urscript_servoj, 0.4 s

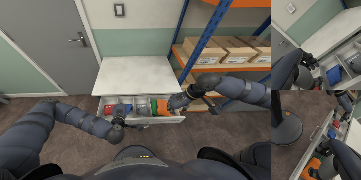R joints 75 79 -84 137 91 -72 -31, 318 -262 966, -2 -34 -94, 5 94 -34, 33, tips 15 23 124, 21 70 125, 4 70 125, -13 71 122, -28 73 109. L joints 61 26 -111 134 -7 -107 105, 379 42 891, 34 -1 -94, -94 5 -34, 27, tips 15 -26 124, 21 -67 125, 4 -68 125, -12 -68 122, -27 -70 109. Torso joints 727. Base. Head -5 52. Camera 125 -7 1431, 61 -5 -79, -9 -100 0
servoj([1.3157, 1.3793, -1.4672, 2.3871, 1.5812, -1.2487, -0.5397]) # right
rq_move(168) # right
set_thumb([0.015, 0.023, 0.124]) # right
set_index([0.021, 0.070, 0.125]) # right
set_middle([0.004, 0.070, 0.125]) # right
set_ring([-0.013, 0.071, 0.122]) # right
set_little([-0.028, 0.073, 0.109]) # right
servoj([1.0595, 0.4452, -1.9439, 2.3418, -0.1148, -1.8610, 1.8397]) # left
rq_move(185) # left
set_thumb([0.015, -0.026, 0.124]) # left
set_index([0.021, -0.067, 0.125]) # left
set_middle([0.004, -0.068, 0.125]) # left
set_ring([-0.012, -0.068, 0.122]) # left
set_little([-0.027, -0.070, 0.109]) # left
set_torso([0.727])
set_base([0.000, 0.000, 0.0000])
set_head([-0.0876, 0.9069])

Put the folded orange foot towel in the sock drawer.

servoj([1.3165, 1.3796, -1.4666, 2.3877, 1.5825, -1.2494, -0.5394]) # right
set_ring([-0.013, 0.071, 0.121]) # right
set_little([-0.027, 0.072, 0.109]) # right
servoj([0.9507, 0.3041, -2.0279, 2.2574, -0.2479, -1.9678, 1.8834]) # left
set_index([0.021, -0.068, 0.125]) # left
set_ring([-0.012, -0.067, 0.122]) # left
set_base([0.000, 0.000, -0.0001])
set_head([-0.0860, 0.9070])
